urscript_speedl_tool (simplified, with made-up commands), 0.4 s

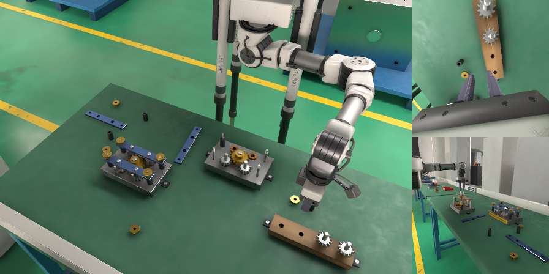R 268 769 482, -1 100 1, -46 0 -89, 27. Base. Camera 887, -1 73 69, 100 1 0

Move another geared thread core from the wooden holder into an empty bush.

speedl(in_tool([0.145, 0.087, 0.027, 0.00, 0.00, 0.00]), a=5)
rq_move(193)
set_base([0.000, 0.000, 0.000])
